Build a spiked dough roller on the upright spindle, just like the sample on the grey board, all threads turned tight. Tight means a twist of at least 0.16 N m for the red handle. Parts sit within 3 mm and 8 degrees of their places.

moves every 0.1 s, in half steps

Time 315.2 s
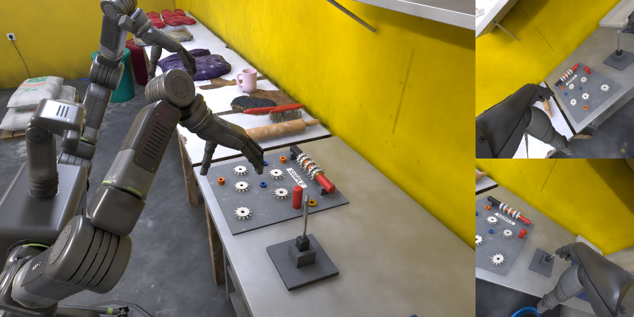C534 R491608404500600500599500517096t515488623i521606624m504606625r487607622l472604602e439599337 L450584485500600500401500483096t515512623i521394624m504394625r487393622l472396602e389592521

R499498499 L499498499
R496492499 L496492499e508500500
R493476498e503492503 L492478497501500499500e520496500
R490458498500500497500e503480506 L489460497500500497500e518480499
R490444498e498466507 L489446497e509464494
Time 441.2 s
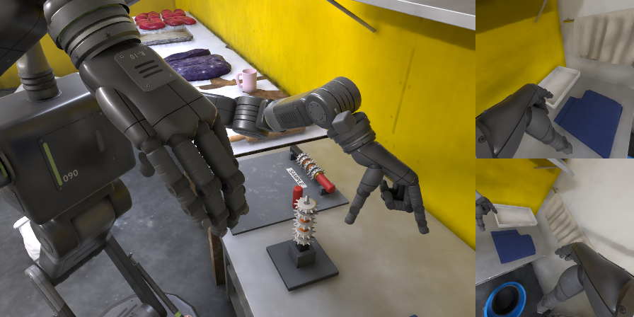C534 R484552317500600500581500442096t515488623i521606624m504606625r487607622l472604602e400546318 L558604354493592460404505527071t515512623i515396624m506456574r490459566l479461560e505597443

hold
hold
hold
hold
hold
hold
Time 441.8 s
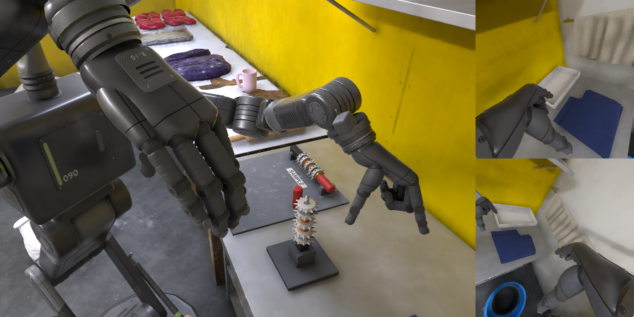C534 R485552317500600500581500442096t515488623i521606624m504606625r487607622l472604602e400546318 L558604354493592460404504527071t515512623i515396624m506456574r490459566l479461560e505597443

hold
hold
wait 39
L498512521500508500500t500492501i500504501
L498528544501518499500t500486501i500509501
L499546571503528497500t500486499i500511500
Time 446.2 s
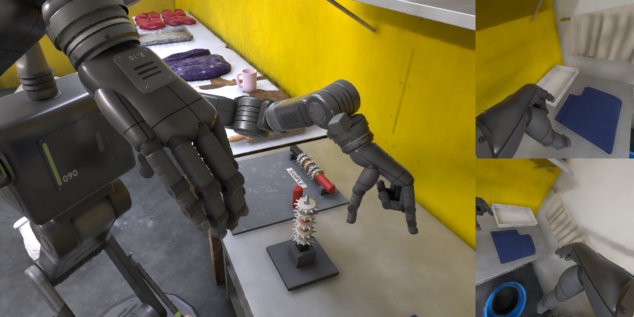C534 R485552316500600500581500442096t515488623i521606624m504606625r487607622l472604602e400546318 L558608359491592462406505535055t515501624i515406627m506456574r490459566l479461560e506600448

L497552583503534497500t500489495i500506499
L497560592501538499500t500489488i500503497
L497560592501538499500t501489484i500506489
L497562592503538497500t501490488i501511482
L496562590503538497500t500495494i501510485
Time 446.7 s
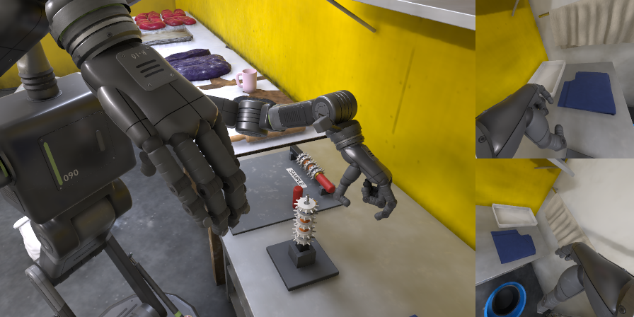C534 R485552317500600500581500442096t515488623i521606624m504606625r487607622l472604602e400546318 L558623382482593468422506562030t516483607i516421611m506456574r490459566l479461560e506612469

L496562590503540497500t500497498i501503492
L497560589503540497500i500503498
L496562590503540497500t500496499l500500499
L494562589503538497500t500499500
L496562590503538497500t500498500i500502500
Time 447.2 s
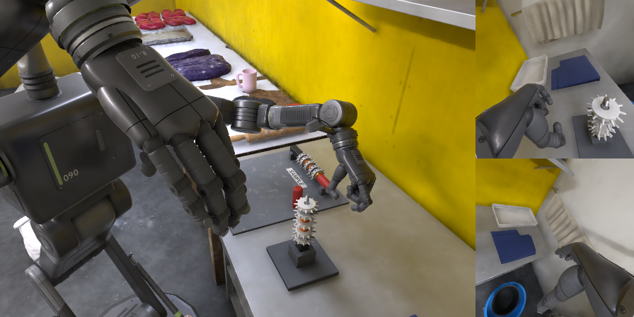C534 R485552317500600500581500442096t515488623i521606624m504606625r487607622l472604602e400546318 L557639405475594478447506585025t516480606i516425607m506456574r490459566l478461559e502618485

L496560588503538497500t501495499i501505499m500500497r500500498l501500498
L496560588504538496500t500501500i500500501m500500501r500500501l501500500
L496560588504538496500l500500501
L496560590506540497500m500500502
L494560589504540499500i500499500
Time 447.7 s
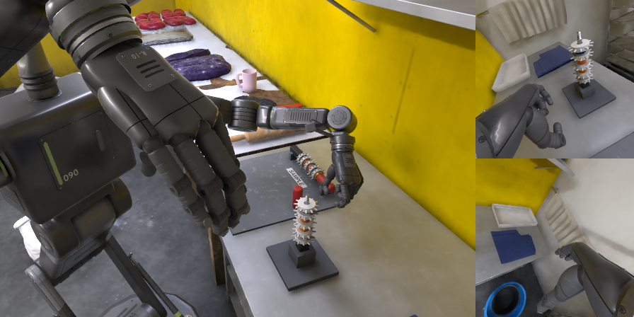C534 R485552317500600500581500442096t515488623i521606624m504606625r487607622l472604602e400546318 L557655428472595489477504597025t516480606i516425608m506456575r490459566l479461560e500620491

L494560586503540497500
L494562586503538497500
L494558583503536497500
L493552576503532497500
L496538559503520497500
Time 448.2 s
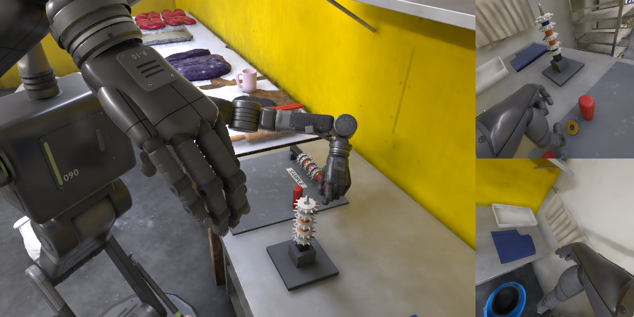C534 R485552317500600500581500442096t515488623i521606624m504606625r487607622l472604602e400546318 L556670448472596499507503600025t516481606i516425608m506456575r490459566l478461560e500620490

L497524540
L497510523501502499500
L496504510
hold
L497498500
hold
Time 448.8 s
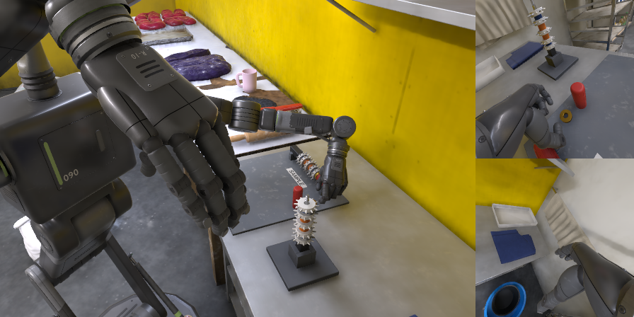C534 R485552317500600500581500442096t515488623i521606624m504606625r487607622l472604602e400546318 L556673453472596500509502600025t516481606i516425608m506456575r490459566l478461560e500620490

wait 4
L497496497
hold
hold
L497496500
hold
L494498500
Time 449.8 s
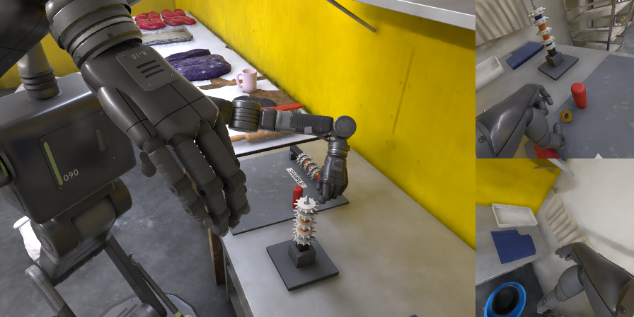C534 R485552317500600500581500442096t515488623i521606624m504606625r487607622l472604602e400546318 L556673452472596500509502600025t516481606i516425608m506456575r490459566l478461560e500620490

L483506503
L472518505
L472526505e483514531
L477528502
L487528501
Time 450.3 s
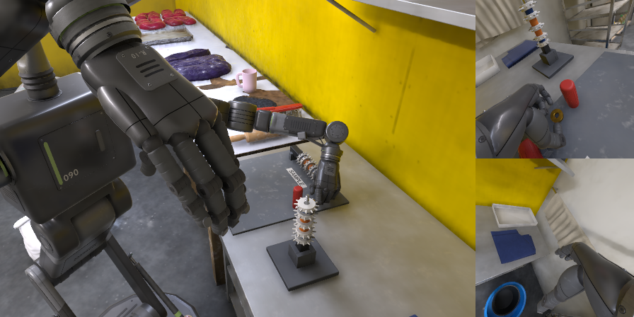C534 R485552317500600500581500442096t515488623i521606624m504606625r487607622l472604602e400546318 L551678453472596501509502600025t516481606i516425608m506456575r490459566l478461560e497623495

L493526498
L497516500
hold
hold
hold
Lt500496500i500505500
